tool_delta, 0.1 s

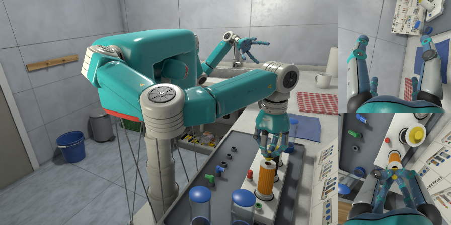R 253 369 522, 1 100 0, 67 -1 -75, 9, tips 0 -11 123, 11 0 123, 0 11 123, -12 0 123. L 434 205 1174, 39 23 -89, -87 41 -28, 126, tips 0 73 123, 73 0 123, 0 -73 123, -73 0 123. Base. Camera 566, -3 40 91, 100 7 0

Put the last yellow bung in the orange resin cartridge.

R500500503500500500491t500507496i488499493m500488494r512499493 L500500500 B500500500
